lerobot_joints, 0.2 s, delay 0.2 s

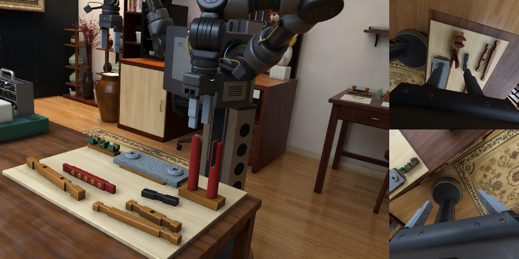R joints 170 22 -143 131 -36 47 -172, 358 -219 1096, 1 0 -100, -1 -100 0, 110. L joints 150 55 -143 123 -75 26 75, 405 424 982, 0 0 -100, 95 33 0, 48. Torso joints 626. Camera 922 1043 1209, -60 -74 -30, -79 61 9
{"right_j1.pos": 169.6, "right_j2.pos": 21.9, "right_j3.pos": -143.2, "right_j4.pos": 130.9, "right_j5.pos": -36.4, "right_j6.pos": 47.3, "right_j7.pos": -172.4, "right_grip.pos": 100, "left_j1.pos": 150.5, "left_j2.pos": 55.0, "left_j3.pos": -142.7, "left_j4.pos": 122.7, "left_j5.pos": -74.8, "left_j6.pos": 26.2, "left_j7.pos": 75.0, "left_grip.pos": 44, "t1.pos": 626.1}

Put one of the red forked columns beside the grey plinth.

{"right_j1.pos": 169.6, "right_j2.pos": 21.9, "right_j3.pos": -143.1, "right_j4.pos": 130.9, "right_j5.pos": -36.4, "right_j6.pos": 47.3, "right_j7.pos": -172.4, "right_grip.pos": 100, "left_j1.pos": 147.9, "left_j2.pos": 56.6, "left_j3.pos": -139.1, "left_j4.pos": 122.9, "left_j5.pos": -77.1, "left_j6.pos": 25.1, "left_j7.pos": 74.5, "left_grip.pos": 44, "t1.pos": 626.2}
